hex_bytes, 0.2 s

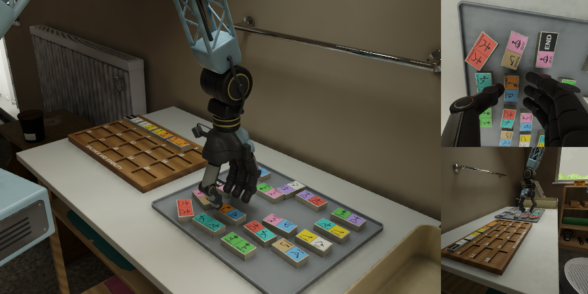R 23 546 860, 3 100 3, 71 -4 71, 40, tips 0 -33 176, 30 31 178, 0 30 178, -30 30 178. Camera 1365, 1 44 90, 100 -1 0

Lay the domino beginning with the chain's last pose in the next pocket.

7797C1837800800800BD5800800800800800800800800800800800800
